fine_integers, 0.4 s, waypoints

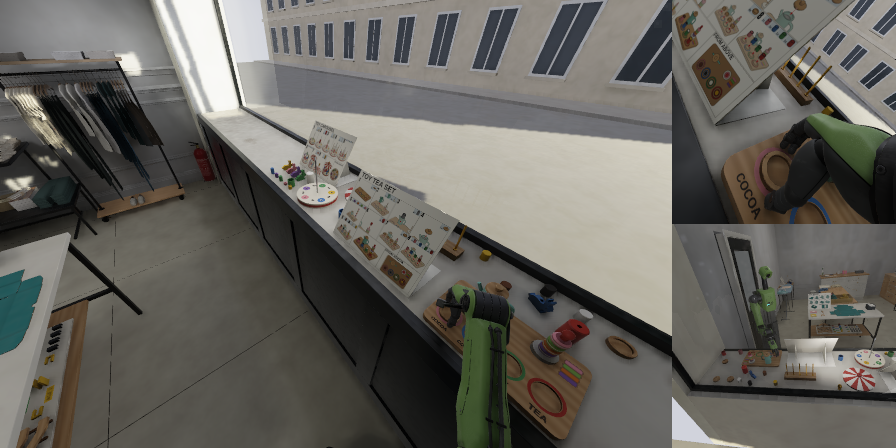R 585 -179 36, 1 0 -100, 100 -7 1, 67, tips 15 5 125, 24 88 126, 6 87 125, -10 41 62. Base. Camera 130 29 672, 73 26 -63, 34 -94 0
58502,-17863,3565,22927,21378,46,6736,1500,519,12456,2410,8772,12562,629,8739,12523,-977,4125,6188,0,0,0

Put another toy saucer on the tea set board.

58505,-17877,4454,22924,21395,58,6789,1510,489,12453,2401,8866,12554,623,8743,12522,-977,4025,6588,1,-1,-2
